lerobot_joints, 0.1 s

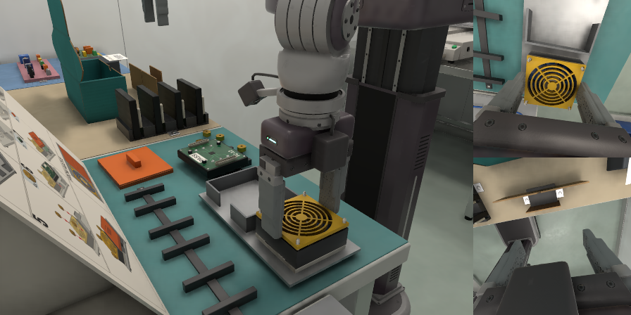R joints 43 11 41 94 0 34 -43, 322 -433 1059, 0 0 -100, 0 -100 0, 94. L joints 21 51 21 89 0 19 68, 438 334 910, 0 0 -100, -100 0 0, 79. Torso joints 841. Base. Camera 698 618 1173, -46 -77 -45, -85 52 -2
{"right_j1.pos": 43.1, "right_j2.pos": 11.2, "right_j3.pos": 41.2, "right_j4.pos": 93.9, "right_j5.pos": 0.0, "right_j6.pos": 33.7, "right_j7.pos": -43.1, "right_grip.pos": 100, "left_j1.pos": 21.2, "left_j2.pos": 50.9, "left_j3.pos": 21.4, "left_j4.pos": 89.1, "left_j5.pos": 0.5, "left_j6.pos": 18.6, "left_j7.pos": 68.4, "left_grip.pos": 84, "t1.pos": 840.8, "forward.pos": 0.0, "left.pos": 0.0, "turn_left.pos": 0.0}

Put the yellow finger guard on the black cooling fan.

{"right_j1.pos": 43.1, "right_j2.pos": 11.3, "right_j3.pos": 41.2, "right_j4.pos": 93.9, "right_j5.pos": 0.0, "right_j6.pos": 33.7, "right_j7.pos": -43.1, "right_grip.pos": 100, "left_j1.pos": 21.1, "left_j2.pos": 51.3, "left_j3.pos": 21.4, "left_j4.pos": 88.9, "left_j5.pos": 0.3, "left_j6.pos": 18.4, "left_j7.pos": 68.6, "left_grip.pos": 100, "t1.pos": 840.8, "forward.pos": 0.0, "left.pos": -0.1, "turn_left.pos": 0.0}
